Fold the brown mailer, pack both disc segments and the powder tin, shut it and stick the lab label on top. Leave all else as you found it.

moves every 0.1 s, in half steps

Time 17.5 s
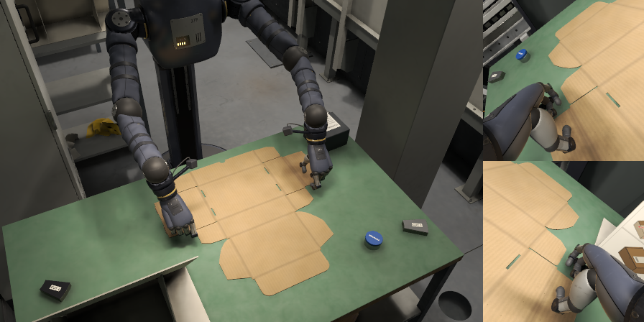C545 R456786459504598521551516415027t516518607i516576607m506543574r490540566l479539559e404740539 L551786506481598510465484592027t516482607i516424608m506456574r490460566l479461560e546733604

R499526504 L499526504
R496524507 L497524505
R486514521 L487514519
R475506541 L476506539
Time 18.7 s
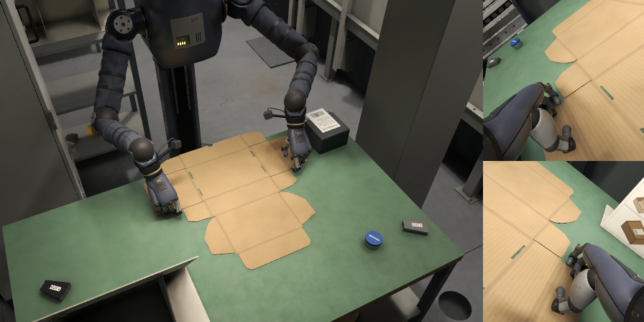C545 R441789484505598519551514415028t516518607i516577608m506543574r490540566l479539559e379761553 L537789530482598508465486592027t516482607i516423608m506456574r490460566l479461560e558743626

R468508554 L470506552
R468508552 L470506552i500503500
R468508552 L470506552
R471506550 L471506548
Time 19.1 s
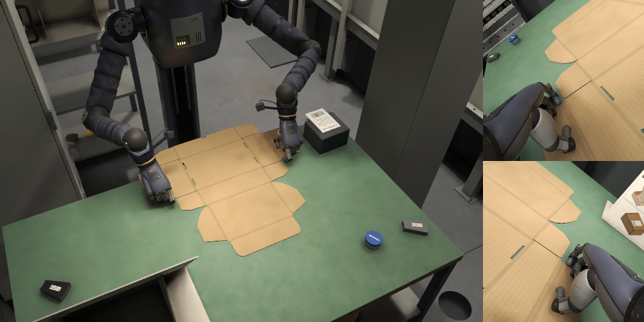C545 R436789493505598519551514415028t516518607i516576608m506543574r490540566l479539559e369764560 L532790539482598508465486592027t516482607i516424607m506456574r490460566l479461560e562744634

R479506534 L480504530
L493504513i500501501
hold
hold
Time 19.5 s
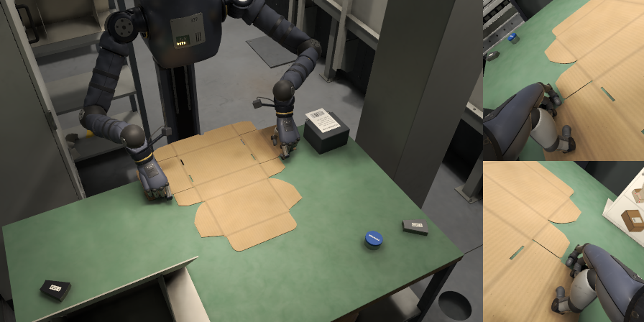C545 R433789497505598520551514415027t516518607i516575608m506543574r490540566l479539559e366765562 L529790543481598509465485592026t516482607i516426607m506456574r490460566l479461560e562745636

R506482477503504495500t500498500i500501500 L487474495496498499500t499503501i499496502
R514460452504508485500t500497501i499503502 L468446488488498497500t499508509i498485515
R520464439502512476500t499492509i498512513 L437450490479498495500t499514516i499482517
R521486441502514469500t499487516i499517517 L410472497471496493500t499524515i500480513
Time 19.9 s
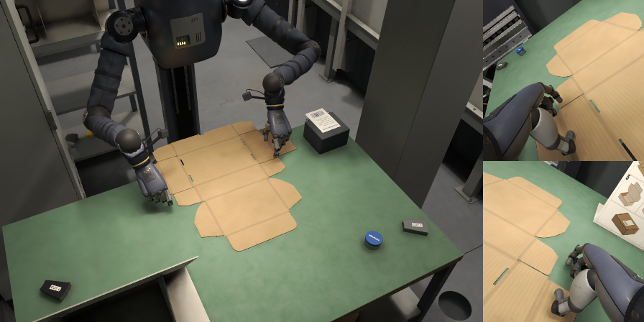C545 R437783487519596521547510412037t516512612i514584617m506543574r490540566l479539559e370763558 L519781541484599497463497593046t515493620i514408624m506456574r490460566l479461560e561745634

R523494444502514468500t499477515i500521513 L400484503467496492500t501519508i501489504e475532485
R525496444500516467500t501481508 L398486505467496493500t501512501i501492499
R525498442500516467500t501489502i501508500 L398486503469496494500t500504499i500496499
R525498442502516468500t500496499 L399488501469496492500
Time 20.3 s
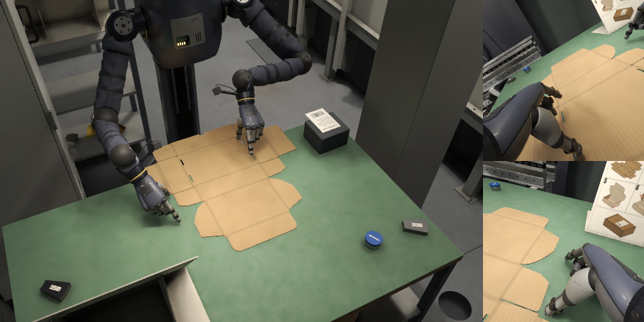C545 R444782474545587519538501407067t516491624i515602625m506543574r490540566l479539559e377764556 L497777541490595472461523589068t515509624i515397624m506456574r490460566l479461560e554754630

R523498444502516468500 L399488501467496492500
R523498444501518465500 L404488502469496494500e440540470
R522500446501518465500 L440490501481498495500
R522500446500516467500 L482496499492500498500
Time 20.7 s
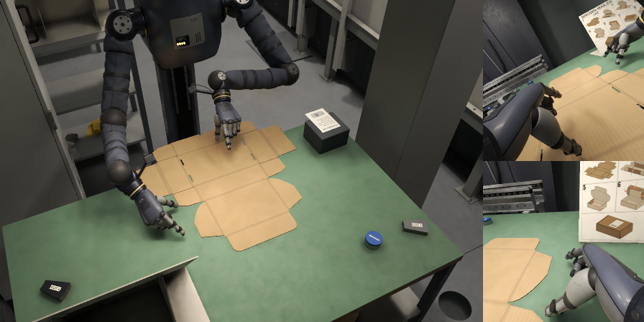C545 R449781462568572513525494403068t515490623i515603625m506543574r490540566l479539559e386763554 L481775540495589454460540582068t515510623i515396624m506456574r490460566l479461560e542762623

R525500444502516468500
R526498449502516469500 L504502501
R516500469501510482500
hold
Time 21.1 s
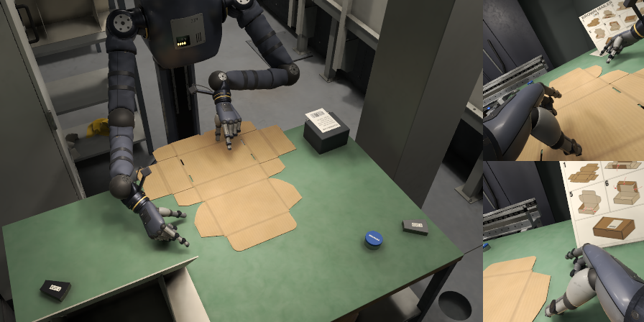C545 R454781453581559508516492402068t515490623i515603625m506543574r490540566l479539559e394759550 L481775540495589454460540582068t515510623i515396624m506456574r490460566l479461560e542762624

hold
hold
hold
hold
R498500500
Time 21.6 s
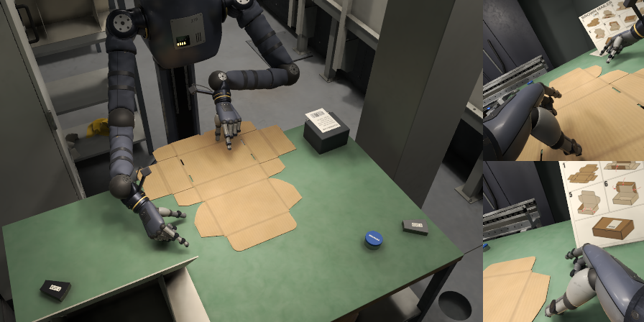C545 R454781453580559508516492402068t515490623i515603625m506543574r490540566l479539559e394760550 L481775540495589454460540582068t515510623i515396624m506456574r490460566l479461560e542762624

hold
R499498498 L502500500
hold
hold
hold
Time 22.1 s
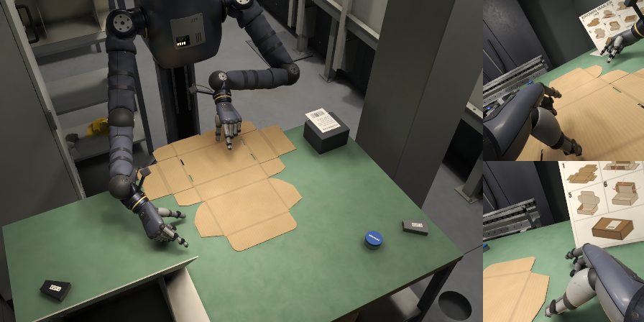C545 R454781452580559508516492402068t515490623i515603625m506543574r490540566l479539559e394759550 L481775540495589454460540582068t515510623i515396624m506456574r490460566l479461560e542762624

R500494502 L498494500
R500482502e500484502 L500482500e500482500
R500466500e500466502 L500466500e500464500
R500454500e500458500 L500454502e500458500
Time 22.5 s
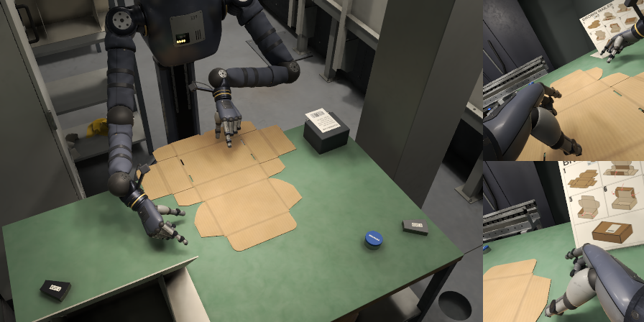C545 R454777452580559508516491402069t515490623i515603625m506543574r490540566l479539559e394756550 L481771540495589454460540582068t515510623i515396624m506456574r490460566l479461560e542758624

R500454502e500462502 L500454502e499460498
R500458500e500462502 L500458500e500460500
R502474500e501462502 L500472500e501462504
R500488500 L500488500e501480504
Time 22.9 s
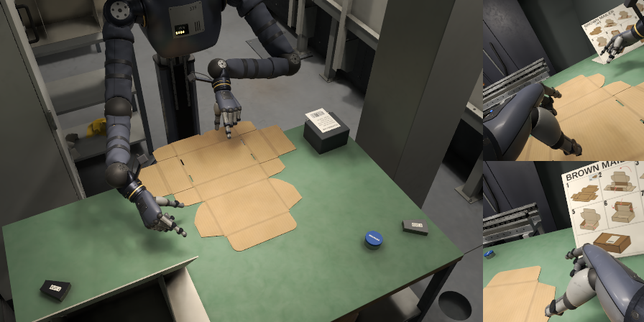C545 R454768452580559508515491402069t515490623i515603625m506543574r490540566l479539559e394747550 L481762540495589454460540582068t515510623i515396624m506456574r490460566l479461560e542749624

hold
R500500500
hold
hold
